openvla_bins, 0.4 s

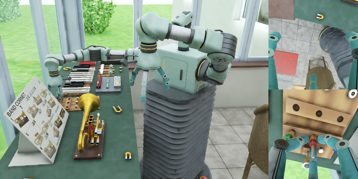R -490 48 1473, 0 90 43, -14 42 -90, 23, tips 0 -20 146, 16 10 147, -17 10 146. L 50 -2 883, 0 90 43, -73 -29 62, 142, tips 0 82 147, 71 -41 147, -71 -41 147. Base. Camera 735, 0 -90 -43

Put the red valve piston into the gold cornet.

128 129 128 128 128 128 0 128 134 128 122 124 128 133 126 128 128 128 128 128 128 128 255 128 128 128 128 128 128 128 128 128 128 128 128
